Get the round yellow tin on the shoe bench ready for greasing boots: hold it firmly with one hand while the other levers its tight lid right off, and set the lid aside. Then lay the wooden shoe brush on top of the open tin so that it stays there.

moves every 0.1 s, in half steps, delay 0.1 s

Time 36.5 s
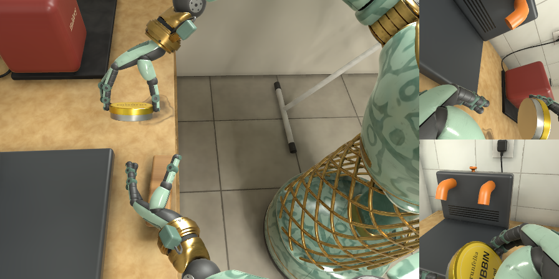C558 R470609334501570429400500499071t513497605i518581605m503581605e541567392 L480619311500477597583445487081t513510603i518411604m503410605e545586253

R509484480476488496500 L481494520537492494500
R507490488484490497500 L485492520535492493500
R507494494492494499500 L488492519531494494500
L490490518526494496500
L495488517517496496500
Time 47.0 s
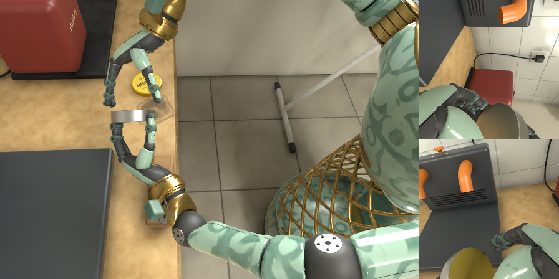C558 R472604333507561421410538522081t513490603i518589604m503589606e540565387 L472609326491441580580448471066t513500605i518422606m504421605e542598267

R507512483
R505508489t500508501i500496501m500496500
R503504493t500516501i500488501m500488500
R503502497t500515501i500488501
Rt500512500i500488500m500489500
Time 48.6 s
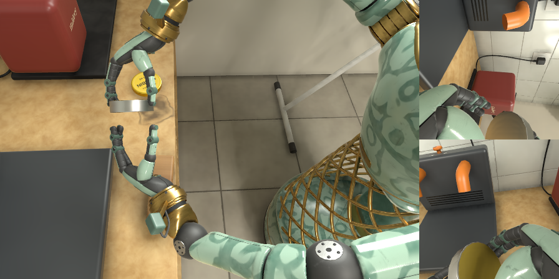C558 R471605335506566425409534523065t512502605i518580606m503580605e541564387 L473612321491441580580448471081t513507604i518413605m503413605e542600266

R494530530533494510500 L507494427
R494542530533494510500 L506484424t500501500
R494552530534492508500 L507482438
R492558529534492508500e484524482 L507484457497500501500
R491562527534492508500e483528480 L505490478
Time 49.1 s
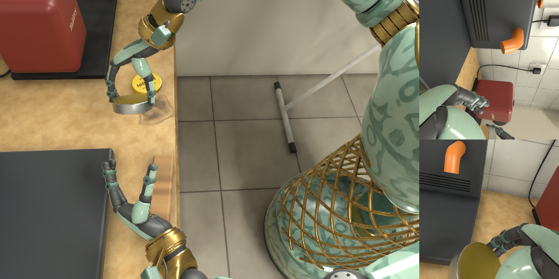C558 R468617344504586450405519525065t512502605i518580606m503580605e540564384 L473610303491441580580448471081t513511603i518411604m503410605e545598257

R494564525534492508500
R494566524534490506500
R493564521536490507500
R496560516536490507500
R497556512534488506500
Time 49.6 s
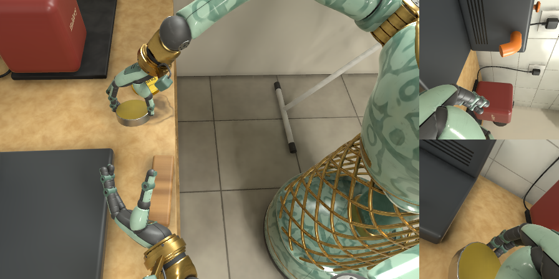C558 R465635351502598481402506520065t512502605i518580606m503580605e536570378 L473609301491442581580448471081t513510603i518411604m503410605e545597255

R499550508529490504500
R502540505521494502500
R506528502510496502500
R506518502
R504512502
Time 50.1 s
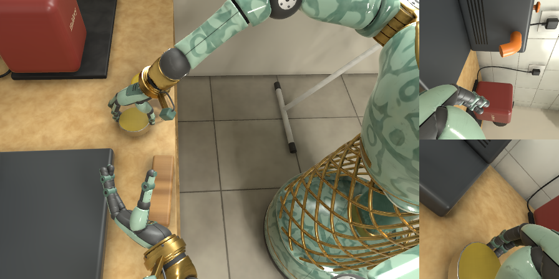C558 R464647353500600500401500514065t512502605i518580606m503580605e534577370 L473609301491441581580448471081t513510603i518411604m503410605e545597255

R504508500
R506504501
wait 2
Rt501510500i499492501m500497500
R504500500t500501500i500501500m500500501
R504494500t500499500i500502500m500502500
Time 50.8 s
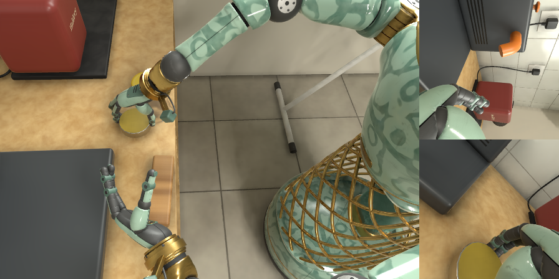C558 R464648353499600500401499514066t512502604i518580606m503580605e534578369 L474609301491441581580448471081t513510603i518411604m503410605e545597256

R506488502t500498500i500503500m500503500
R506476502t500497500i500503500m500504499
R507466499t500490499i500506499m500507500
R512458488t500490499m500507500
R516454477500496500500
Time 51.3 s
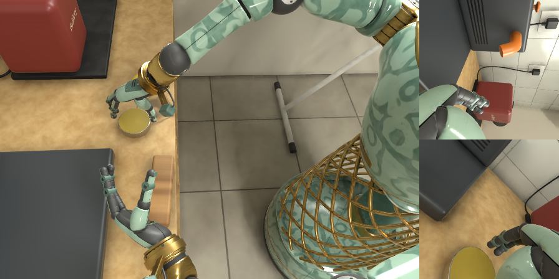C558 R464642353500600500401500514079t512495604i518587605m503586605e534575370 L473609301491441581580448471081t513510603i518411604m503410605e545597255

R525460456498494499500e506478492
R532470435496494498500t501499500
R537480422498494499500m501500500
R543490414497494501500t500504501i499494501m501496500
R545500410496494500500t500512501i499486501m500488500
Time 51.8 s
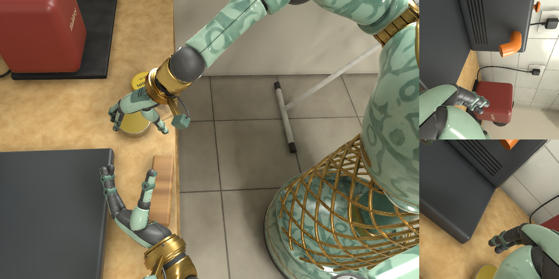C558 R472634336500600499400500509081t513489603i518589604m503589605e537566365 L473609301491441581580448471081t513510603i518411604m503410605e545597255

R544506412496494500500t500511501
R541510419496492500500t500512501i500491500m500489500
R533514432494492499500t500504500m500495500e503520467
R526518450494494499500t500504500m500495500e498524480
R518518468496496500500t500504500i500498500m500499500
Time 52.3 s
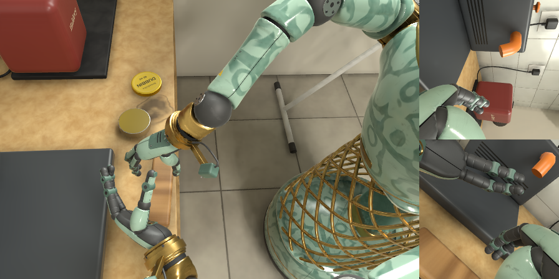C558 R481636314500600495400501503059t513503605i518574606m503576606e541566351 L473609301491441581580448471081t513510603i518411604m503410605e545597255

R511512485t500502500i500499500m500498500
Rt500505500i500497500m500498500
Rt500512499i500492499m500495499
Rt500503500i500498500m500499500
R503500503t500497500i500503500m500501500
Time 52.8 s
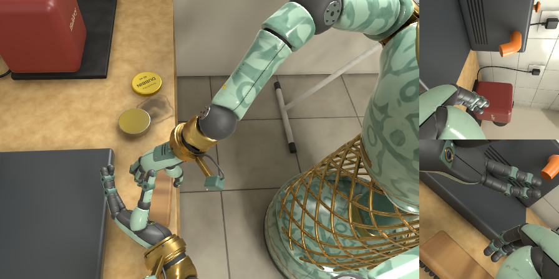C558 R483638311500600494400500501046t513511605i518568605m503571605e541568349 L473609301491441581580448471081t513510603i518411604m503410605e545597256

R500510504500498500500t500493500
R500522504
R503526503
R504522502
R504518502
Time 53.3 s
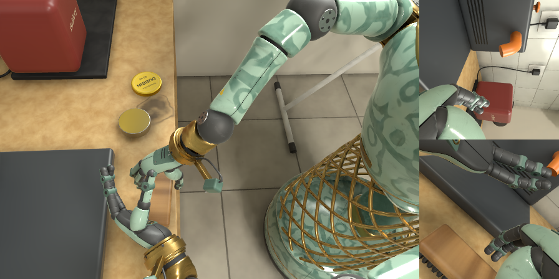C558 R482643311501600494400501501054t513506604i518573606m503573605e540570348 L473609301491441581580448471081t513510603i518411604m503410605e545597256

R503512503t500505500i500497500m500496500
R503508503t500513500i500489500m500488500
Ri500489500m500488500
Rt500511500i500489500m500489500
Rt500503499i500499499m500500499
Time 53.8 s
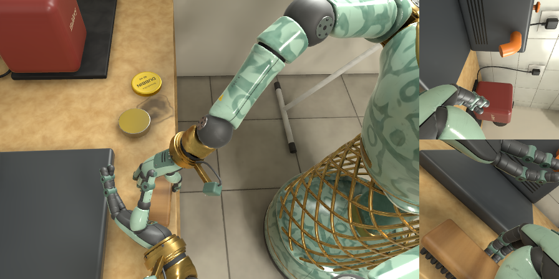C558 R482645311501600494400501501041t513512605i518566606m503566606e540572348 L473609301491441581580448471081t513510603i518411604m503410605e545597256

Rt501512498i500496499m500498498
Rt501521496i500491498m500496498
R504490502i500489498m500494498
R503478503t501521495i499486497m501491498
R498464514
R490454528500502500500
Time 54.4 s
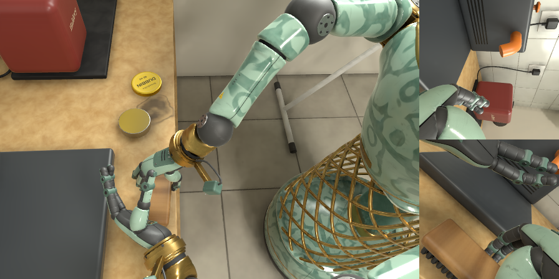C558 R482643311501600494400501501040t513514604i518566605m503566605e540571348 L473609301491441581580448471081t513510603i518411604m503410605e545597256

R482458549500504500500i500487498
R475466565501506498500
R467476582501506498500
R464484591500506500500
R460492594499506502500
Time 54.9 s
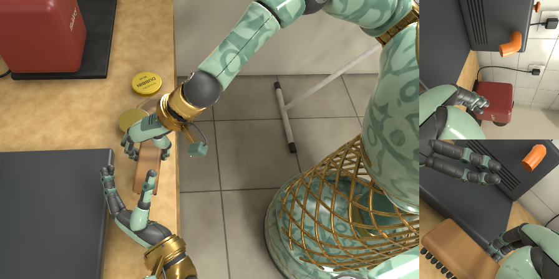C558 R476634325501600494400502504040t513514604i518565605m504566605e539565359 L473609301491441581580448471081t513510603i518411604m503410605e545597256

R461498592e484528558
R467506584500504500500e485536550
R472512575500506500500e487538536
R479518554501506503500e491536522
R488520534e492532509
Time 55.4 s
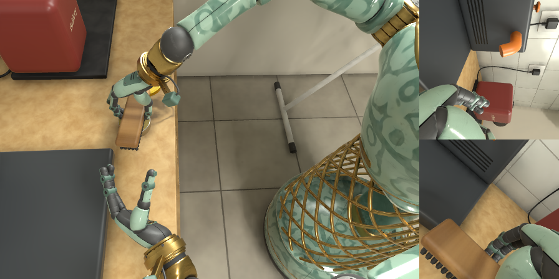C558 R465634349501600493400502509040t513514604i518565605m504566605e536570373 L473609301491442581580448471081t513510603i518411604m503410605e545597255

R497514516499502502500
hold
hold
hold
R505508498502500505500
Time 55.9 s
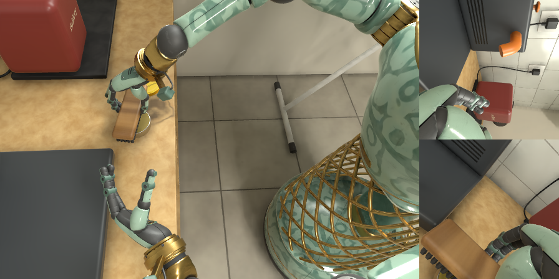C558 R463637354500600493401501511040t513514604i518565605m504566605e535573375 L473609301491441581580448471081t513510603i518411604m503410605e545597255

R508518497505500509500t502521496
R510516498
R507510499
hold
hold
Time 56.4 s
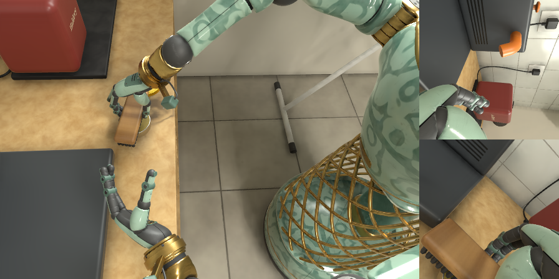C558 R463641353496600495401497511040t513513604i518565605m504566605e535573373 L473609301491441581580448471081t513510603i518411604m503410605e545597255

hold
hold
hold
R506502502499500502500
hold
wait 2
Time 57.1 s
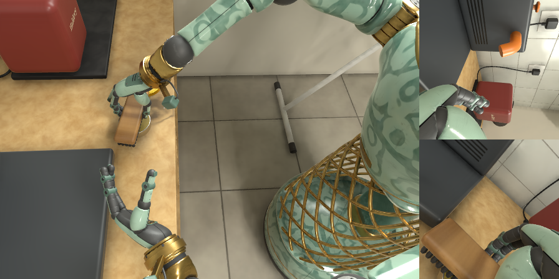C558 R464641353495600495401496511040t513513604i518565605m504566605e535573373 L473609301491441581580448471081t513510603i518411604m503410605e545597255

Rt501511498i500493499m500496499
R504498502t500500501i500499500m500499500
R504494502t500498500i500502500m500502500
R504486500t500498500i500503500m500503500
R504476500t500497499i500504500m500504500
R506464502t500492500i500508500m500508500
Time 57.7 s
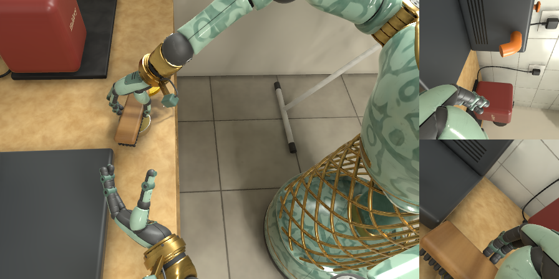C558 R464639353496600495401496511045t513511605i518568605m504568605e535572373 L473609301491441581580448471081t513510603i518411604m503410605e545597255

R511452515t500487500i500512500m500512500
R518440529
R526436541
R528440551t500498500
R526454546
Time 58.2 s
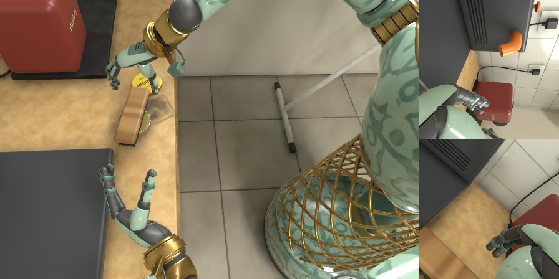C558 R467624360495600495401496511070t513498605i518580605m504580605e540562380 L473609301491441581580448471081t513510603i518411604m503410605e545597255

R520470535
R512486518
hold
hold
hold
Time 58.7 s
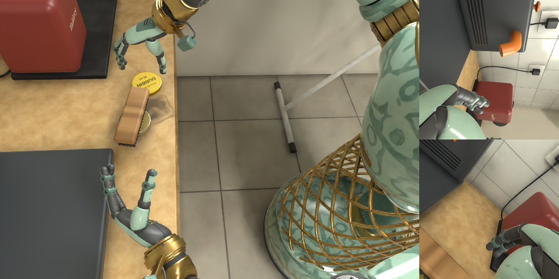C558 R470618367495600495401496511070t513498605i518580605m504581605e545556386 L473609301491442581580448471081t513510603i518411604m503410605e545597255

hold
hold
hold
hold
hold
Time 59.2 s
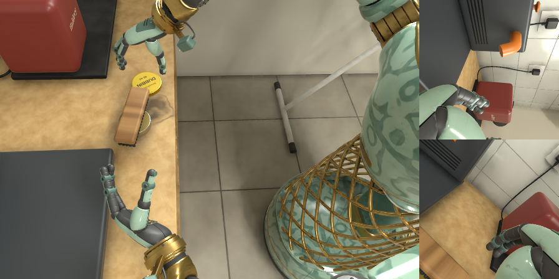C558 R470618366495600495401496511070t513498605i518580605m504581605e545556386 L473609301491442581580448471081t513510603i518411604m503410605e545597255

done
